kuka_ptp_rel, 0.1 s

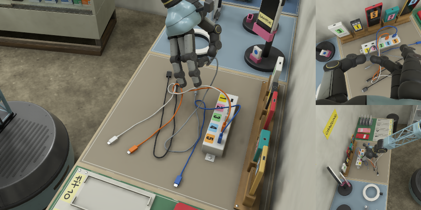R joints -27 44 -24 96 10 7 118, 924 89 173, 61 -11 -79, -35 -93 -14, 9, tips 0 -18 159, 30 96 176, 0 14 161, -30 95 176. Torso joints 521. Camera 1022 -598 721, -23 64 -73, 94 33 -1

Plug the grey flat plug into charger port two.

PTP_REL {A1 -1.00, A2 0.90, A3 -1.29, A4 1.12, A5 -0.65, A6 -4.58, A7 -0.80}
GRIP(0.0)
